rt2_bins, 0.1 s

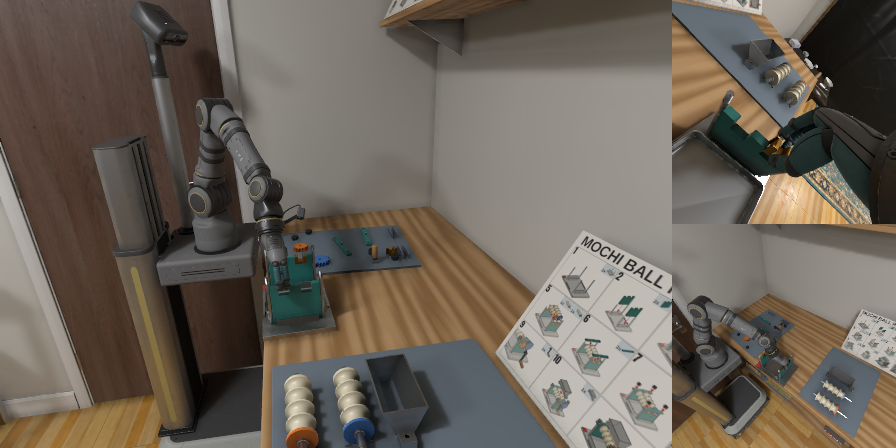R 271 -393 943, 2 6 -100, 4 -100 -6, 13, tips 12 27 104, 20 52 105, 5 53 105. Base. Camera 311 -1196 1391, 10 93 -37, 99 -13 -5

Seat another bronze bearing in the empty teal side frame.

0 129 128 128 125 128 128 255 128 128 128 128 128 128 128 128 128 128 128 128
